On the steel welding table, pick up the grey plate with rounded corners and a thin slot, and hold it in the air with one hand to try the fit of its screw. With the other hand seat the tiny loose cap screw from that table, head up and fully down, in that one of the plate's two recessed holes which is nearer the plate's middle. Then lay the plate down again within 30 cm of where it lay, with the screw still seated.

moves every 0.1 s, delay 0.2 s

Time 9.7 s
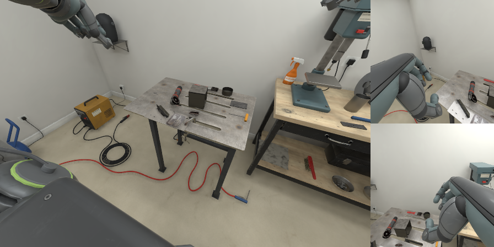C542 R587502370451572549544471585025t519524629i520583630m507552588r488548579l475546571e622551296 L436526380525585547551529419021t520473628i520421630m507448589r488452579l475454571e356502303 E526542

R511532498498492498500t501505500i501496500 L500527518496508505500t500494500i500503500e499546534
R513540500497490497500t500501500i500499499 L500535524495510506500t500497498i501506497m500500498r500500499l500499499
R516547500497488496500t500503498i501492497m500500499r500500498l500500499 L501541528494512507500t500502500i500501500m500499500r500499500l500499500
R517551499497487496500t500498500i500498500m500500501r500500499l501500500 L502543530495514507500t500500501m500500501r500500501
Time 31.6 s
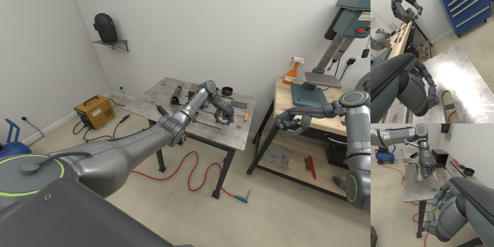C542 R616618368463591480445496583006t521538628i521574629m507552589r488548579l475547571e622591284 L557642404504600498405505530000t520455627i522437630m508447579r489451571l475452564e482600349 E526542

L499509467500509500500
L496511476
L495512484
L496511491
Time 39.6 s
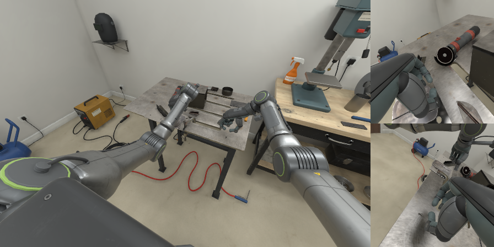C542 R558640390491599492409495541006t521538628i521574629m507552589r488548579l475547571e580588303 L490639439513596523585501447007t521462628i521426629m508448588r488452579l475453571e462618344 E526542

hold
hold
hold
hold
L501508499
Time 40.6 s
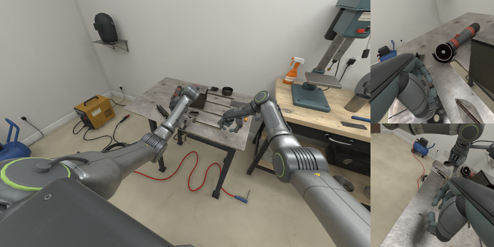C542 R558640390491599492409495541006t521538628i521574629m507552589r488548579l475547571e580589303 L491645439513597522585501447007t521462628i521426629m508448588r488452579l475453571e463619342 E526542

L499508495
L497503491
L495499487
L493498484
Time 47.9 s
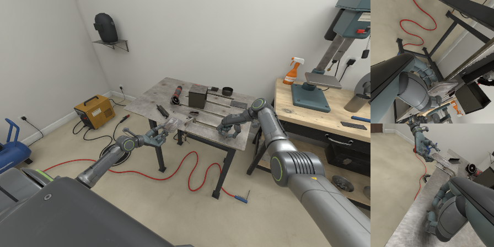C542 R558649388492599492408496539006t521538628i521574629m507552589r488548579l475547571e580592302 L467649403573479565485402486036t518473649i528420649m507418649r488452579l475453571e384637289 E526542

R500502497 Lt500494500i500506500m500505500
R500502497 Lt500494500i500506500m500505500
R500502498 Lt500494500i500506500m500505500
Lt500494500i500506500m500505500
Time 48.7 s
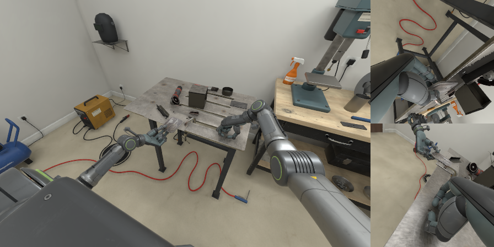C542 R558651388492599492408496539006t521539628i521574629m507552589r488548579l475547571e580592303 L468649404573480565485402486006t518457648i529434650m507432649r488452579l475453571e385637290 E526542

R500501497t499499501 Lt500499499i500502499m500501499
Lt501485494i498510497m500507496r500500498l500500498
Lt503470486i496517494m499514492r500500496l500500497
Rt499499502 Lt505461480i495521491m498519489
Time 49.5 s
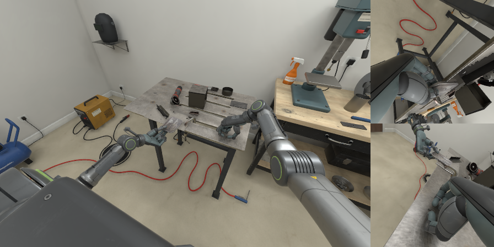C542 R558651388492599492408496540006t521539628i521574629m507552589r488548579l475547571e580592303 L468649404573480565485402487000t518454647i527436649m511436648r488452574l475453567e385637290 E526542

R502498495
Lm501517491r500499497l500499497
R501500496
R500502497 Lt505461480r499499497l500499498
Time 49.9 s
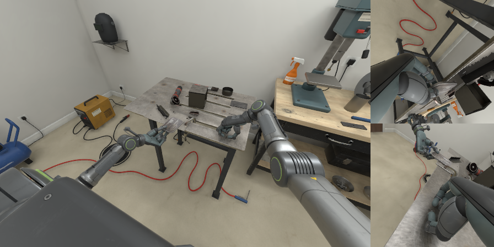C542 R558651387492599492408496540006t520538628i521574629m507552589r488548579l475547571e580592302 L468649404573480565485402487000t518454648i526436649m504436648r489452570l475452563e385637290 E526542

hold
R500502497
Li497519491m495518490r500498499l500499499
hold
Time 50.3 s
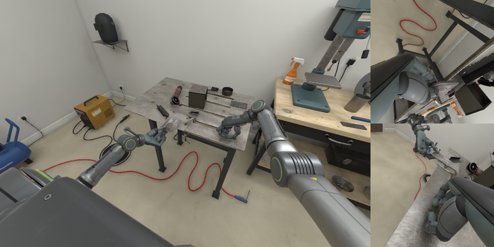C542 R558651387492599492408496540006t520538628i521574629m507552589r488548579l475547571e580593302 L468649404573480565485402487000t519454648i527436649m511436648r488451567l474451561e385637290 E526542

hold
R500501497t500500501i500499500 L501496499501500499500t504460479i494517492m500516491
R500500497t500504500i500496500 L501494499
L501492499502500498500
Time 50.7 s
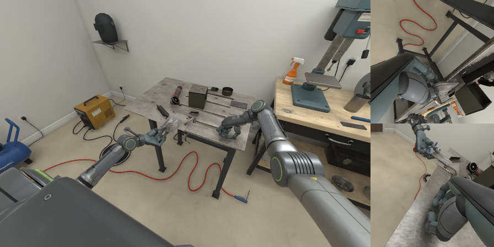C542 R558651387492599492408496540006t521539628i521573629m507552589r488548579l475547571e580592302 L468649404573480565485402487000t519455648i531437649m505437648r488449566l474450560e385637290 E526542

Ri500495500 L501491499
Rt500502500i501495500 L500490498503500498500
Rt500502501i501495500 L500488498503500498500
Rt500502501i501495500 L501487499503500497500
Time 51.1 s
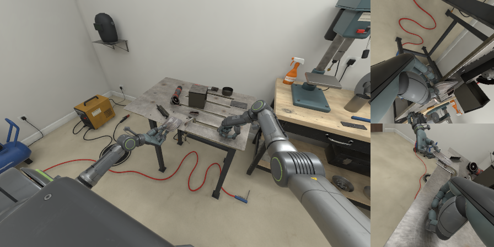C542 R558651387492599492408496540000t521542627i522569630m507551588r488548579l475547571e580592302 L468647404573478565484402486000t519455648i531437649m505436648r488449566l474450560e385637290 E526542

Rt500503501i500495500 L501486499503500497500t503460479i493518492
Rt500504500 L501487499503500497500
Rt500500499i500499499m500500499 L501487499503500497500
Rt501501499i501498498m500500497r500500497l500500497 L501488499503500497500i494520491
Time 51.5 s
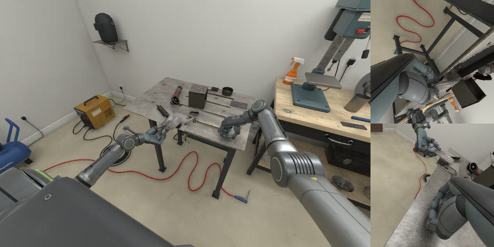C542 R558651387492599492408496540000t521544628i522564630m507551588r488548579l475547571e580593302 L468644404572475564481403483000t519455648i530436649m505436648r488449566l474450560e384636290 E526542

Rm500500496r500500496l501500497 L502489499503500497500
Rt500503499i500497499m500500496l501500497
Rm500500496r500500497l501501497 L501495498i499523489m501515492
Rm500500496r500500497
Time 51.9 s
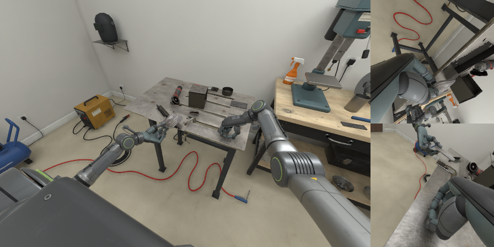C542 R558651387492599492408496540000t521544627i523564629m508551585r488548575l475547568e580592302 L468640404572472564479404481000t518454647i523435649m505437648r488449566l474450560e383636290 E526542

Rr500501497l500501498
Rm500501498l500501498 Lt500460479i494520491
Rr500501498 L501497499
Rr500501498
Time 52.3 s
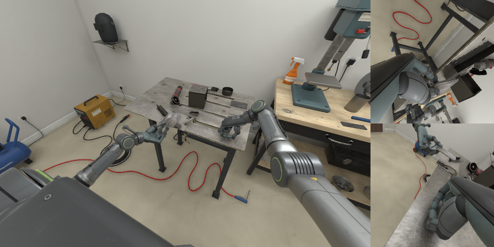C542 R558651387492599492408496540000t520545627i522563629m508552580r488548572l475548565e580593302 L468640404571471564479404481000t521455648i530436649m502437648r488449566l474450560e383636290 E526542

Rm500500499 Lt501461480i500524489
L501497499
hold
Lt498460479i493519491m504515492
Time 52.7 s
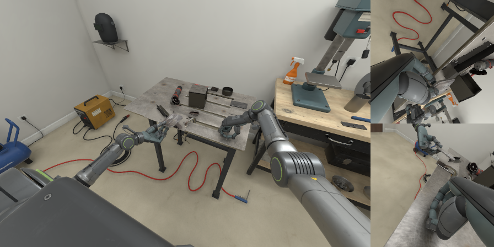C542 R558651387492599492408496540000t520545627i522563629m508552579r489549570l475548564e580593302 L468640404572471564479404481000t519454648i528435650m502438647r488449566l474450560e383636290 E526542

hold
hold
Lm505516491r500503505l502501505
hold
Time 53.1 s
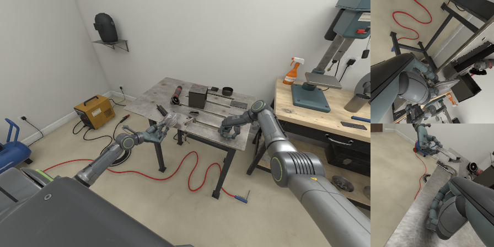C542 R558651387492599492408496540000t520545627i522563629m508552579r489549570l475548564e580593302 L468640404571471564479404481000t519455648i532437649m501437648r488449566l474450560e383636290 E526542

Lr500503504l501502505
Lr500503503l501503503
Lr500503503l502503503
Lr500503503l502502503
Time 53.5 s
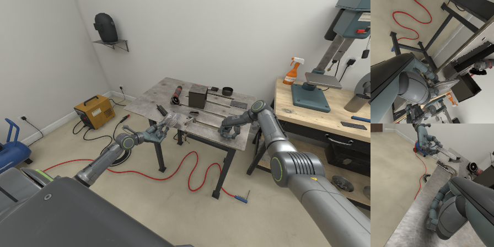C542 R558651387492599492408496540000t520545627i522563629m508552579r489549570l475548564e580593302 L468640404571471564479404481000t519455648i532437649m501437648r488453572l475452566e383636290 E526542

hold
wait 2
R499495497 L502492499501502499500
R500491496 L502487499501505499500
R500487496502499500500t501503499i500499500 L505482499501508500500
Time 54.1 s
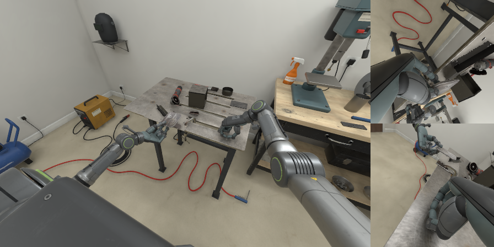C542 R558651387492599492408496540000t520545627i522563629m508552579r489549570l475548564e580593302 L468640404571471564478404481000t519455648i532437649m501437648r489456576l476455569e383635291 E526542

R500486496504498501500m500500501r499500501 L507479498501510500500
R500485496508495502500t501502499 L513477498501513500500
R501485495510493502500m500500502r500500501l500499501 L519476498501516500500
R501483495514491503500 L525476497502518500500
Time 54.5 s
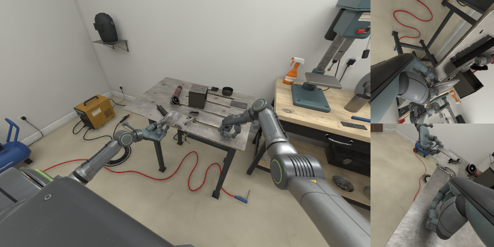C542 R558648387492599494408495539000t521545628i522563630m508552579r488549570l475548564e580595301 L470636404576471558477404482000t519455648i532437649m501437648r489456576l476455569e380632294 E526542

R501480494516489503500 L530478497502519500500
R501479494518488504500 L532481496502519500500
R502477494519487504500 L534483496501519500500
R503478494519487504500t500503498i500498499 L535486496501519500500
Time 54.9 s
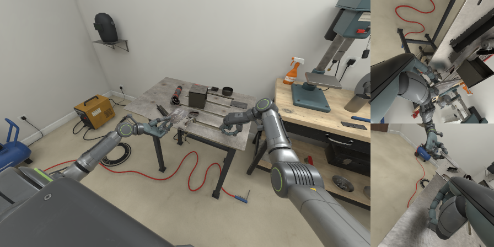C542 R558643387489599507405487529000t521545628i522563630m508552581r488549571l474548565e582601297 L477629403586471543475404486000t519455648i532437649m501437648r489456576l476455569e381629302 E526542

R503478493519487504500 L536487496501520500500
R503478494520487504500m500500499r500500499l501501499 L536489496501520500500
R503478493520487504500 L537490496501520500500
R504478494520487504500m500500499 L537491496501519501500
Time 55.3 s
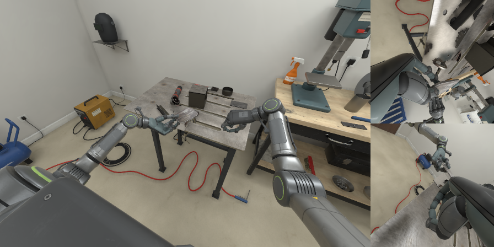C542 R558636386483595526403479511000t521545628i522563629m508552581r488549571l474548565e584607293 L489625401593472523473404491000t519455648i532437649m501437648r489456576l476455569e389629312 E526542

R504479493519487505500m500500499 L538491496501519501500
R505479493519487505500 L538492496501519501500
R505479493519487504500 L538493496501519500500
R505479493519487504500 L538494496501519500500
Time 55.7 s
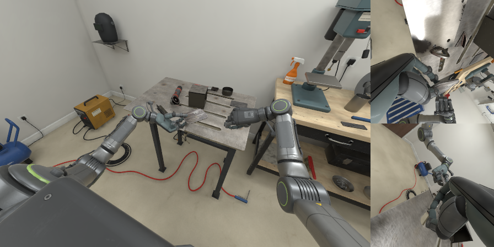C542 R559628385473586544404475491000t521545628i522563629m508552579r488549571l475548564e587610290 L501623399596473501473404497000t519455648i532437649m501437648r489456576l476455569e401629322 E526542

R505480493519487504500 L538494496501519500500
R506480493519487504500 L539494496501519500500
R506480492520487504500 L539494496501519500500
R507480492520487504500 L540495495501519501500
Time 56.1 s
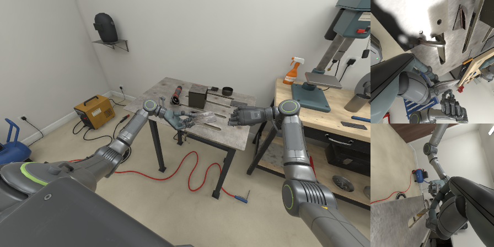C542 R560620384461571558408475469000t521545628i522563629m508552579r488549571l475548564e592611287 L514621397594473477473404503000t519455648i532437649m501437648r489456576l476455569e421627335 E526542

R507480492520487504500 L540495495501519501500
R506480492519487504500 L539496495500519501500
R504481494519487505500 L538496495500518500500
R499487499519487504500 L534496495500517500500
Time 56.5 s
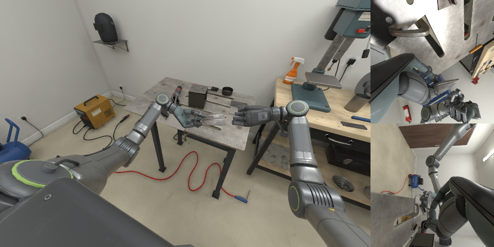C542 R561614383450557565414480452000t521545628i522563629m508552579r488549571l475548564e595611286 L525621396588474459475403507000t519455648i532437649m501437648r489456576l476455569e434622341 E526542

R493494504519487504500 L530496496501514500500
R489500507517489504500i500498500 L524496496501511501500
R489503507515490503500t500503499i500499500m500500501 L519497496501509501500
R492504506511493502500r500500501l500500501 L515497496500507500500
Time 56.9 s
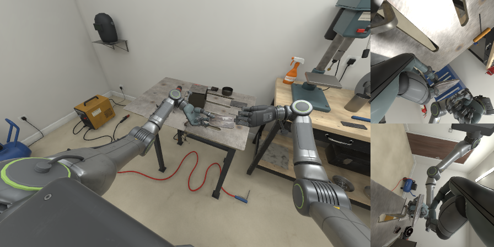C542 R561609383438540567424488437000t521545628i522563629m508552579r488549571l475548564e596608287 L536621394578475443477403512000t519455648i532437649m501437648r489456576l476455569e451613349 E526542

R494503504509494501500 L512497496500506500500
R496503502506496501500m500500501 L508497497
R496502501505497501500 L504497497
hold
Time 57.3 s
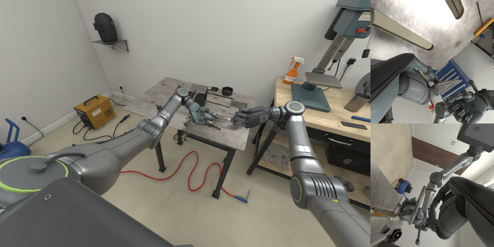C542 R557610385430528566431496428000t521545628i522563630m508552580r489549571l474548565e595604291 L541621393572476435479403513000t519455648i532437649m501437648r489456576l476455569e460607352 E526542

R498499499 L500497497499500499500
hold
hold
hold
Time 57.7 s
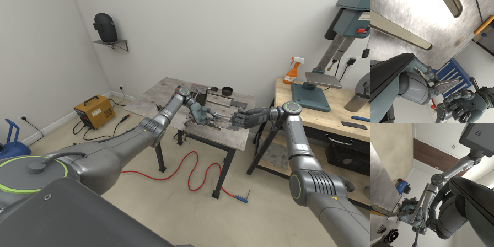C542 R556611386428524565433498426000t521545628i522563630m508552580r489549572l474548565e594603292 L542620393571476434480403513000t519455648i532437649m501437648r489456576l476455569e461605353 E526542

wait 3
L499498496
hold
hold
L500497497
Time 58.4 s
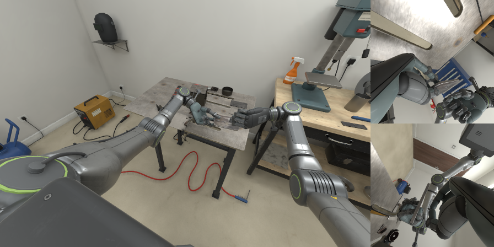C542 R556611386428524565433498426000t521545628i522563630m508552580r489549572l474548565e594603292 L542620393571476434479403514000t519455648i532437649m501437648r489456576l476455569e461605353 E526542

hold
hold
R500502498
R499506499500500501500
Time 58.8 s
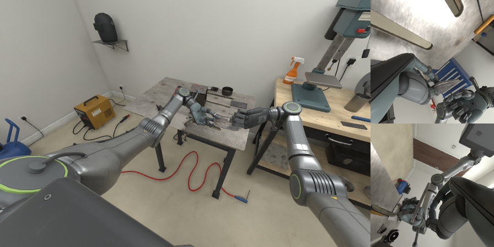C542 R556611386428524565433498426000t521545628i522563630m508552580r489549572l474548565e594603292 L542621393571476434479403514000t519455648i532437649m501437648r489456576l476455569e461606353 E526542

R499508499499500501500
R499508499
R499506499499500501500
R500505498
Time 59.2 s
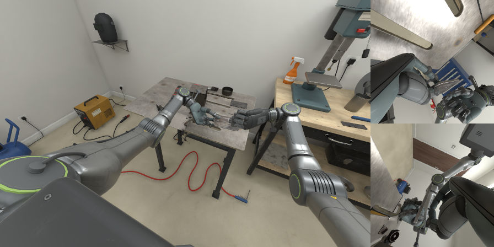C542 R556613386428524565433497426000t521545628i522563630m508552580r489549572l474548565e594603292 L542620393571476434479403514000t519455648i532437649m501437648r489456576l476455569e461606353 E526542

hold
hold
hold
hold
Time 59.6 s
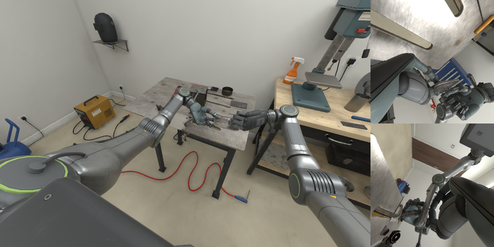C542 R556615387428524565433496426000t521545628i522563630m508552580r489549572l474548565e594602292 L542620393571476434479403514000t519455648i532437649m501437648r489456576l476455569e461606352 E526542

R498499499
R496499501
R496499502
R497500501
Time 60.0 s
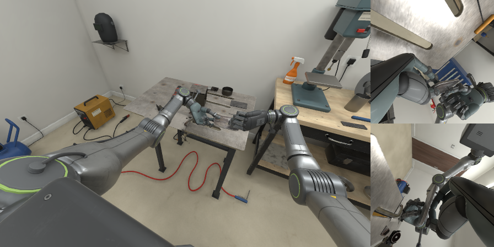C542 R556615387428524565433496426000t521545628i522563630m508552580r489549572l474548565e594602292 L542620393571476434479403514000t519455648i532437649m501437648r489456576l476455569e461606353 E526542

R499502499
R500503498
hold
hold
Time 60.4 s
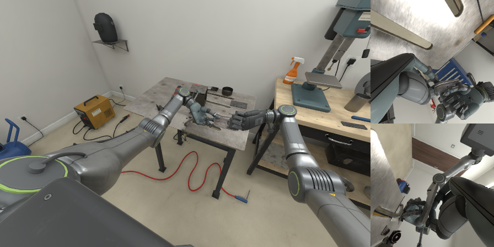C542 R555616388428524565433496426000t521545628i522563630m508552580r489549572l474548565e593601293 L542621393571475434479403514000t519455648i532437649m501437648r489456576l476455569e461606352 E526542

hold
Rt499502499
Rt500501500i500499500
Rt500499500i500501500
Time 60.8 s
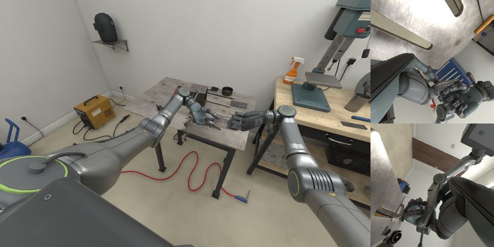C542 R555616388428524565433496426000t521545628i522563630m508552580r489549572l474548565e593601293 L542620393571476434479403514000t519455648i532437649m501437648r489456576l476455569e461606352 E526542

hold
Rt500499500i500501500
Rt501498500i500502500
Rt500496500i499504500
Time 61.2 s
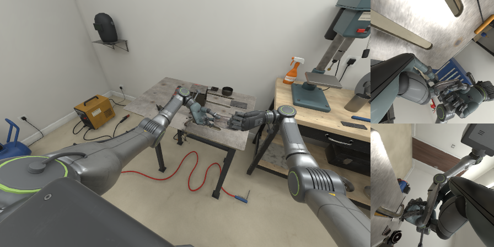C542 R555616388428524565433496426000t520545628i522564630m508552581r489549572l474548565e593601294 L542621393571476434479403514000t519455648i532437649m501437648r489456576l476455569e461606352 E526542

Rt500495500i499507500m500500502r500499502l500499502
Rt500496500r500498503
Rm499501504r500499505l500500502
Rm499500503r500501504l500500502
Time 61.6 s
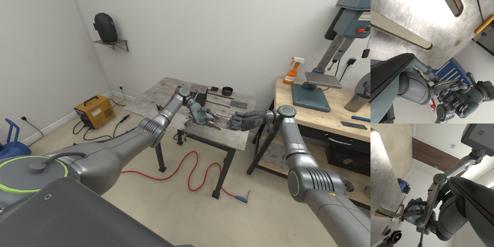C542 R555616388428524565433496426002t520541628i522568630m508552581r489549572l474548565e593601293 L542621393571476434479403514000t519455648i532437649m501437648r489456576l476455569e461606352 E526542

Rm500500503r500500502
Rm500500503r500500502l500500502
hold
Rm500500502l501500501
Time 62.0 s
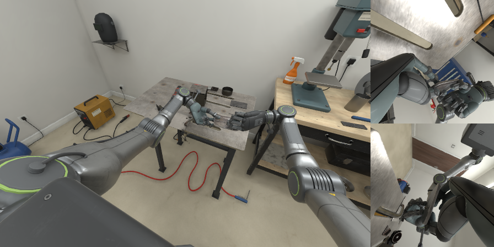C542 R555616388428524565433496426006t521539628i521572630m507552585r489548577l474547568e593601293 L542620393571476434479403514000t519455648i532437649m501437648r489456576l476455569e461606352 E526542

Rl501499502
Rl501499501
R500495496t500496500i499504500m500500501
R502490495t500492501i499507499
R506484492t499490501i499510499
R511479487499501499500t499489501i499510500
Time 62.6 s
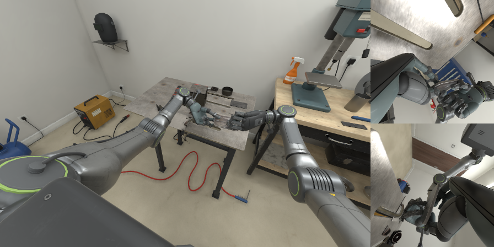C542 R555616388428524565433496426009t521536628i521574630m508552588r489548579l475547571e593601293 L542621393571476434479403514000t519455648i532437649m501437648r489456576l476455569e461606352 E526542

R518477480497503497500t498490503i499510501 L499498497499499499500
R525477472495506495500t497490508i498510506 L496498496499496500500
R532478466494508493500t496493509i498507508 L492498495499493500500
R538479460493510492500t498497505i499505507 L487497494500489500500
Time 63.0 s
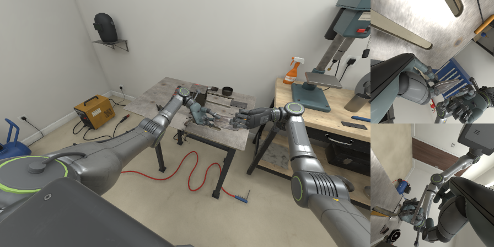C542 R559610384430527566431496428029t519523631i520587630m508552589r489548579l475547571e595604291 L542621393572475435479403514000t519455648i532437649m501437648r489456576l476455569e461606352 E526542

R542480456492511491500t500499502 L483497492500485499500
R542484456492511491500 L478498491500481499500
R538487460492510491500t501499500 L476499489499478498500
R532490467494508493500 L474500489499476498500
